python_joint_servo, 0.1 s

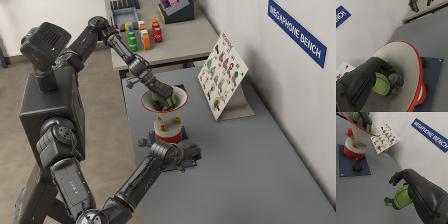R joints 43 69 -38 121 82 -54 -2, 451 -219 203, 14 15 -98, 69 69 21, 44, tips 15 17 124, 24 76 125, 7 77 125, -10 40 66, -21 39 59. L joints 113 60 -125 128 58 -35 48, 437 152 173, 10 -8 -99, -79 61 -12, 25, tips 17 -24 124, 24 -65 125, 6 -64 125, -10 -40 60, -21 -40 55. Torso joints 451. Base. Camera 288 -1204 1163, 9 80 -59, 98 -18 -8
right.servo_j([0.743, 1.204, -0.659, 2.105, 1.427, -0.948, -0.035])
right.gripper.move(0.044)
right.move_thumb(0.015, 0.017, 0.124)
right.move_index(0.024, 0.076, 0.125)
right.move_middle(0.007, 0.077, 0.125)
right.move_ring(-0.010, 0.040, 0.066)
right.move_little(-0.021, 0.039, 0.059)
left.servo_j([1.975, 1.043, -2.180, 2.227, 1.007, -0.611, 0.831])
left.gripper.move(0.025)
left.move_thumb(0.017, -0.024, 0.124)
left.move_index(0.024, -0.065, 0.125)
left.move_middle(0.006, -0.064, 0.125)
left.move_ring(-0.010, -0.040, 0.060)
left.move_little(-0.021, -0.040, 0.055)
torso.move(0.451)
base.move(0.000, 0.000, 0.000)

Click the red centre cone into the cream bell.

right.servo_j([0.743, 1.205, -0.658, 2.107, 1.427, -0.949, -0.033])
right.gripper.move(0.045)
right.move_ring(-0.010, 0.040, 0.065)
left.servo_j([2.053, 1.030, -2.283, 2.142, 1.385, -0.439, 0.333])
left.gripper.move(0.010)
left.move_thumb(0.016, -0.051, 0.116)
left.move_index(0.022, -0.051, 0.121)
left.move_middle(0.006, -0.050, 0.119)
left.move_ring(-0.010, -0.041, 0.057)
left.move_little(-0.021, -0.040, 0.053)
